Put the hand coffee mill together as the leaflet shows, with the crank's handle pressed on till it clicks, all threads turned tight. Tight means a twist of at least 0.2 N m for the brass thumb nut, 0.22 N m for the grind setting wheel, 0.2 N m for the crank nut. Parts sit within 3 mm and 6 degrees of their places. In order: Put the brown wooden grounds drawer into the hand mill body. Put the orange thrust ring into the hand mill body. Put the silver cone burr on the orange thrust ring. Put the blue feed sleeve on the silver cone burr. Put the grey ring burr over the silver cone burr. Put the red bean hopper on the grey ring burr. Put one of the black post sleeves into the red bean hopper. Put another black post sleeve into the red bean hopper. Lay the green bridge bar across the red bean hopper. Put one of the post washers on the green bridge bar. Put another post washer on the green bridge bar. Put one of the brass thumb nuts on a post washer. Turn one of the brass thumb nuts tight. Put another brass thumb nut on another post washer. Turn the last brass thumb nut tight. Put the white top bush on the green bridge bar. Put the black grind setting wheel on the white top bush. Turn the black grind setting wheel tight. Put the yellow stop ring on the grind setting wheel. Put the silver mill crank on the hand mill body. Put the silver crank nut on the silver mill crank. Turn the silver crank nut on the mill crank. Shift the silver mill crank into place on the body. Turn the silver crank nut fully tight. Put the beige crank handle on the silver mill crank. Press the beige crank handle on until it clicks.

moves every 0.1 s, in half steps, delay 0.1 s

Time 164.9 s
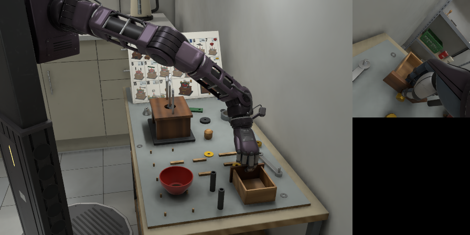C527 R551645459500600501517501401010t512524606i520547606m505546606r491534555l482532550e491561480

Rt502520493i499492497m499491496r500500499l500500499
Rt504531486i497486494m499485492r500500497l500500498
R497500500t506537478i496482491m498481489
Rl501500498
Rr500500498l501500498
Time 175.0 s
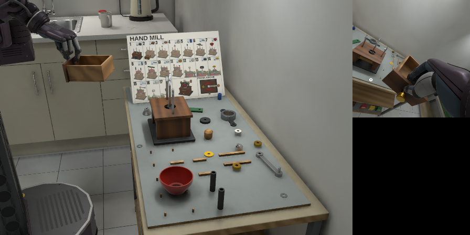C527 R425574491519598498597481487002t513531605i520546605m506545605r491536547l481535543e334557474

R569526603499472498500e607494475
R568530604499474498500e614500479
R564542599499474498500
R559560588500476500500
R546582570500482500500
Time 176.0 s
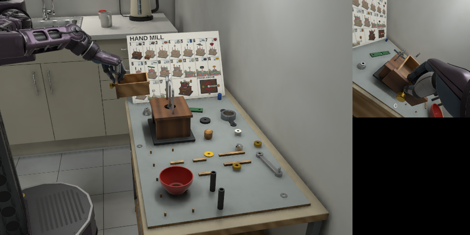C527 R448605526519598503597481517002t513531605i520546605m506545605r491536547l481535543e373557470

R498624501
R498616501
R498594501
R498566501
R498534501t503532483
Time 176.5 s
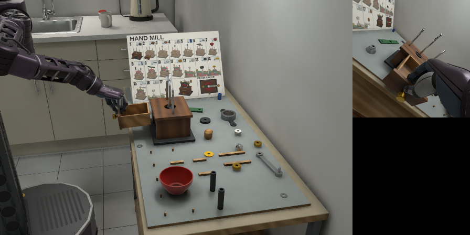C527 R447634526519598504597481518002t513531605i520546605m506545605r491536547l481535543e382564471

hold
hold
R501496502498500501500
hold
hold
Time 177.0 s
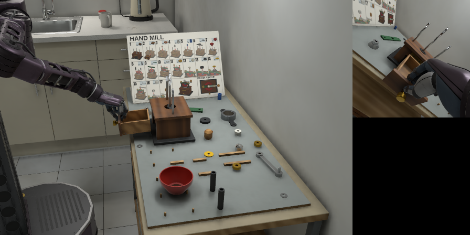C527 R447639526519598504597481518002t513531605i520546605m506545605r491536547l481535543e384565472

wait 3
R498500501
hold
R498498501
R498498501
hold
hold
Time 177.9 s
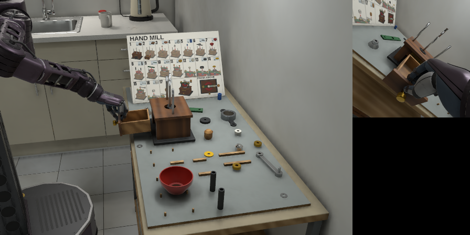C527 R447638525518598503597481518002t513531605i520546605m506545605r491536547l481535543e384565472

R510502508495500511500
R519506513492500520500
R521510517494498519500
R516512513496498512500t502532483
R509508506
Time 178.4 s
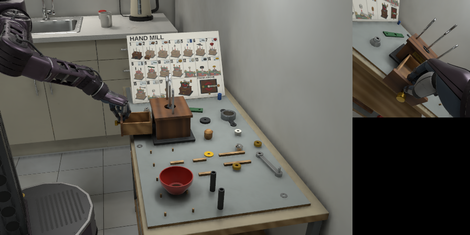C527 R450640527508600500598492519002t513531605i520546605m506545605r491536547l481535543e391566474

hold
hold
hold
R500498500
R502498496
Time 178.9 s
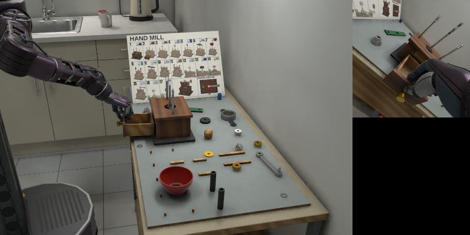C527 R451641527507600499598493519002t512531605i520546605m506545605r491536547l481535543e392566474

R505498497
R509498499500498500500
R511498502
R512498504
R511500505
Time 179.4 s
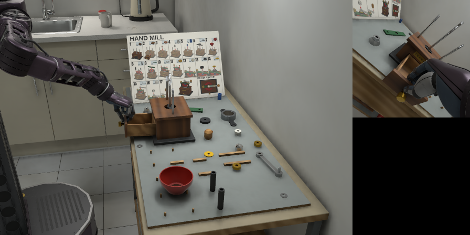C527 R453641527507600499598493520002t512531605i520546605m506545605r491536547l481535543e392566474

R511500505
R508498504
R504498502
hold
hold
R515498504m497478484
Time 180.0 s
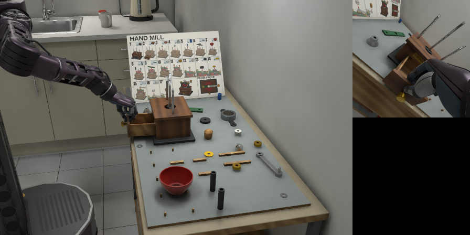C527 R455641527507600500598493520002t512531605i520546605m506545605r491536547l481535543e394566475

R529498507
R540498509
R541500510
R540498509
R535498508
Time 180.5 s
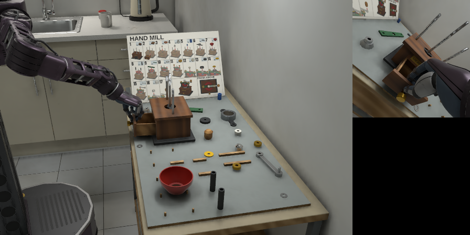C527 R461641528507600499598494520002t512531605i520546605m506545605r491536547l481535543e398567477

R521498505
R508498504
hold
hold
hold
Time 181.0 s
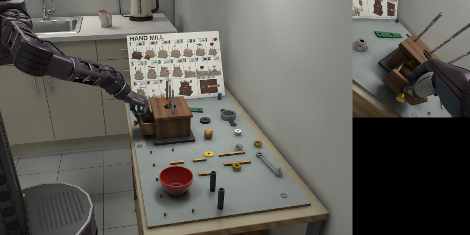C527 R466641529507600499598494520002t512531605i520545605m506545605r491536547l481535543e401568479

Rt501517494i498490496m499488493
Rt500499500i500499500m500499500
Rt500498500i500502500m501502500
Rt501497500i500504500m503504500
Rt500493499i501510499m501510499r500500501l500500501
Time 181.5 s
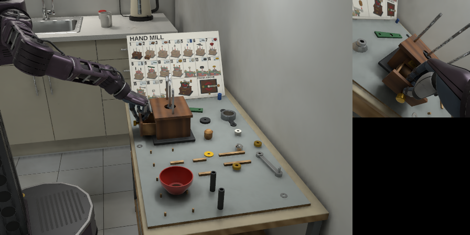C527 R466641529507600499598493520007t512528605i520547605m505547606r491536547l481535543e401568479

Ri500509500r500498505l501498504
Rt500496499i500506500r500499504l500499503
Rt500499500m500505501r501498504l501498504
Rt501501500r500500504l501499503
Rm500505501r500500504l501499503
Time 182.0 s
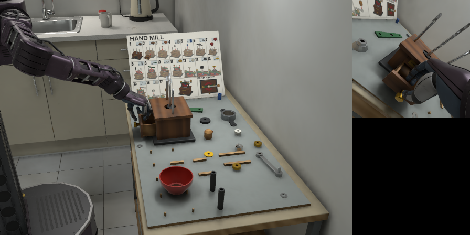C527 R466641529507600499598493520020t512522604i520556605m505553604r492534552l482533547e401568479

Rt500501500
Rl500500501
Rm501505501l500500501
R502494503
R500476503m500505501
R493458500501500494500m500505501
R465466492504502478500
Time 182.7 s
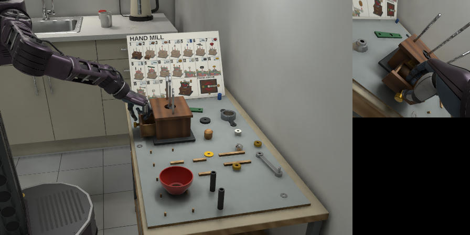C527 R465640529507600499598493520020t512523604i520556605m506555605r491534555l482533550e400568479

R435488484507502461500m500501500
R421520484509502457500m500497499
R432546489509500464500
R461558496508500477500
R492550503m500499500
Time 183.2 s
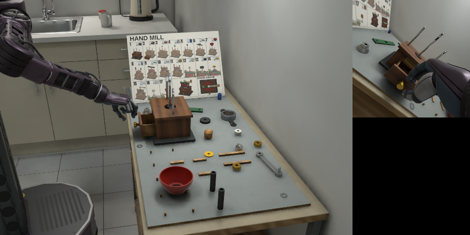C527 R454639526532595505593468517021t512523604i520556605m505557605r491534555l482533550e389566473

R517532507502500496500
R530514508
R536502509
R537498508
R537498508
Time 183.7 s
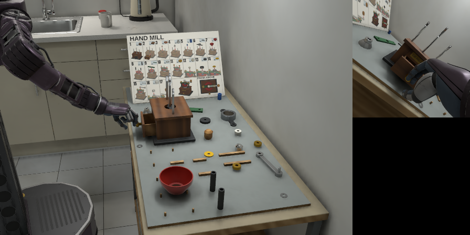C527 R456646527537593507591463517020t512523604i520556605m505556605r491534555l482533550e396569476

R535500508
R526498506
hold
hold
R500500503
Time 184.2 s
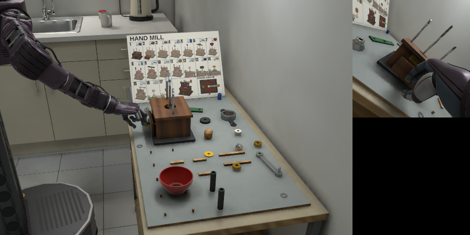C527 R463646528537593507591463517020t512523604i520556605m505556605r491534555l482533550e400570478

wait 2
R504500502
R507498503
R509498503
R509498503
R509500503
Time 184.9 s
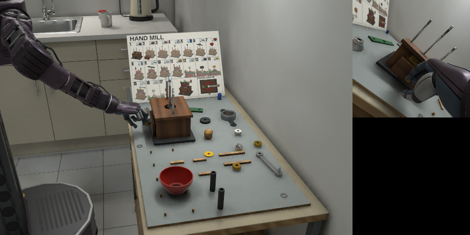C527 R464646528537593507591463517020t512523604i520556605m505556605r491534555l482533550e400570479

R509500503
R500500503
Ri500503501m500502501
Rm500503501
Rm500502501
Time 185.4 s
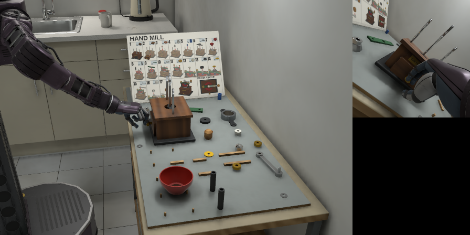C527 R465646528537593507591462516019t512523604i520554605m505555605r491534555l482533550e401570479

hold
Ri501503501m500502501
R500500503
R488494501
R472488498
R465468495i500501500
R468448496i500499499m500499499
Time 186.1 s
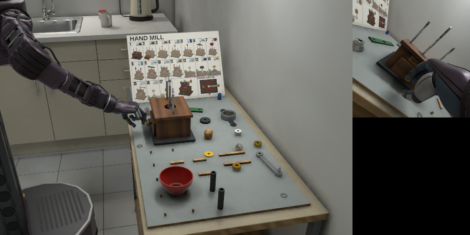C527 R462645528537593507591463517022t512523604i520557606m505557606r491534555l482533550e399569478

R477444499i499498499
R486456500500498500500
R494474502i500499500
hold
hold
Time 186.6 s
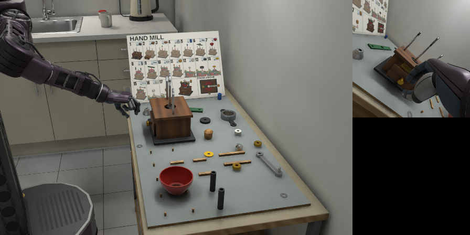C527 R458635527537593507591463517020t512523604i520556605m505556605r491534555l482533550e389566473

hold
Ri500501500
Rt500494501i499508502m500495497
Rt500483502i497520502m499485484
Rt500473500i496527500m499482470
Rt500473498i495525497m500488467
Ri495514496m501496475
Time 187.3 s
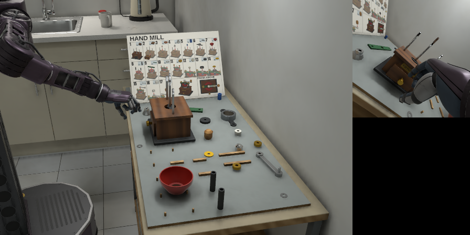C527 R458635527537593507591463517043t512503606i517579607m504538581r491534555l482533550e389566473

Rm501500488
Rm501500495
hold
hold
hold
R498476501
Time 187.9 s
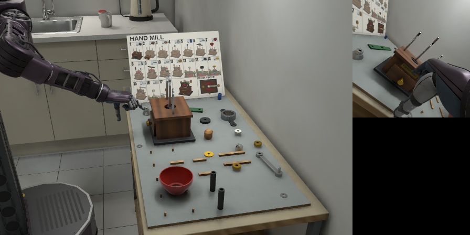C527 R458635527537593507591463517058t512490603i513585605m506537563r491534555l482533550e389566473

R498448501
R498418501
R500400503
R500388503
R500386503
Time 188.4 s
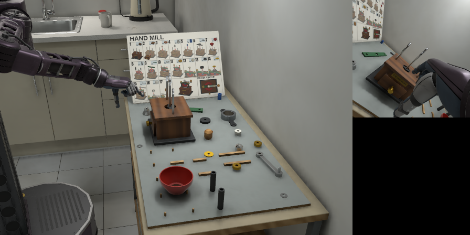C527 R458619527537593507591463517058t512490603i513585605m506537563r491534555l482533550e383562471

R500390503e469480497
R500398503
R500416503
R500440503
R501468504
